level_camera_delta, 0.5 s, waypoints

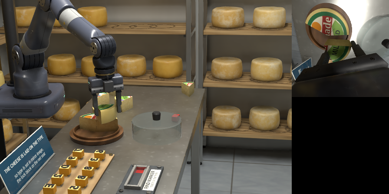R -147 553 1568, 1 100 -1, 95 -1 32, 68. Base. Camera 655, -1 31 95, 100 3 0

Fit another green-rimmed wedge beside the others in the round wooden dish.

R500516503500501501497 B500500500
